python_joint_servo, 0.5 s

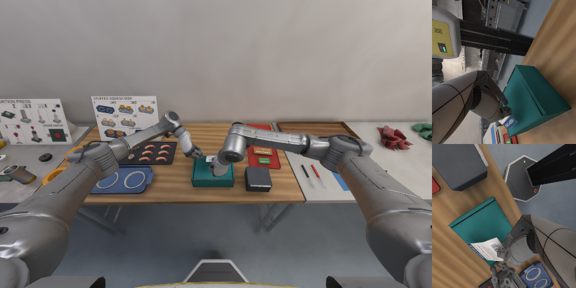R joints 60 38 -67 106 -122 67 60, 563 11 1064, 75 42 -50, -56 1 -83, 0, tips 17 44 133, 18 53 135, 7 49 67, -11 47 60. L joints 56 35 -63 53 -57 88 13, 619 79 1040, 13 -66 -74, 99 17 3, 0, tips 17 -40 134, 18 -62 135, 7 -47 80, -11 -43 71. Torso joints 924. Base. Head 0 46. Camera 138 1 1624, 69 0 -72, 0 -100 0
right.servo_j([1.042, 0.659, -1.178, 1.845, -2.138, 1.166, 1.054])
right.gripper.move(0.000)
right.move_thumb(0.017, 0.044, 0.133)
right.move_index(0.018, 0.053, 0.135)
right.move_middle(0.007, 0.049, 0.067)
right.move_ring(-0.011, 0.047, 0.060)
left.servo_j([0.983, 0.606, -1.106, 0.925, -1.002, 1.541, 0.220])
left.gripper.move(0.000)
left.move_thumb(0.017, -0.040, 0.134)
left.move_index(0.018, -0.062, 0.135)
left.move_middle(0.007, -0.047, 0.080)
left.move_ring(-0.011, -0.043, 0.071)
torso.move(0.924)
base.move(0.000, 0.000, 0.000)
head.move(-0.002, 0.799)

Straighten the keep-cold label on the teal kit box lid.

right.servo_j([0.993, 0.634, -1.205, 1.826, -2.202, 1.134, 1.059])
right.move_thumb(0.021, 0.074, 0.118)
right.move_index(0.025, 0.022, 0.117)
right.move_middle(0.007, 0.048, 0.068)
right.move_ring(-0.011, 0.046, 0.061)
left.servo_j([0.994, 0.542, -1.119, 0.893, -1.011, 1.509, 0.234])
left.move_middle(0.007, -0.047, 0.081)
left.move_ring(-0.011, -0.043, 0.072)
head.move(-0.003, 0.798)
